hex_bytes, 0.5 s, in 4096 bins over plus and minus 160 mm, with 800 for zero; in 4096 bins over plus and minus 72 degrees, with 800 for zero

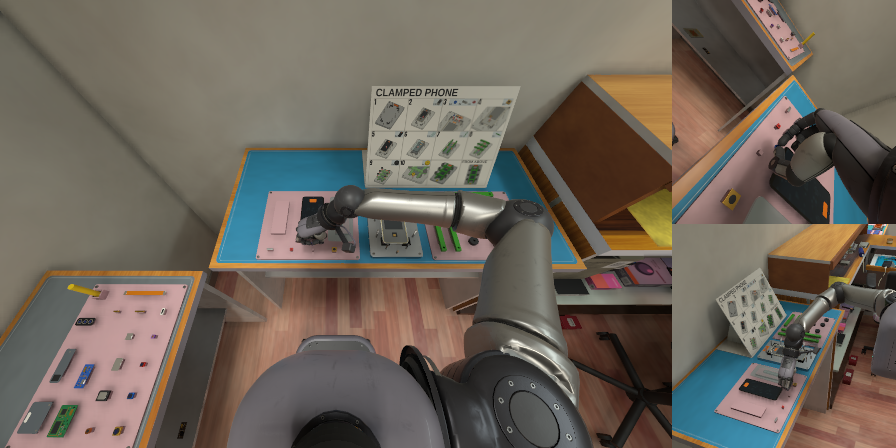R -68 557 272, -1 100 0, -100 -1 0, 0, tips 14 30 91, 16 45 92, 5 36 59, -8 35 53. Base. Head 0 59. Camera 602, 0 86 51, 100 0 0

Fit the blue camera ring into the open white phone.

4FF4286D97C77FE802FE2800800800800800800800800800800800800800800800800800
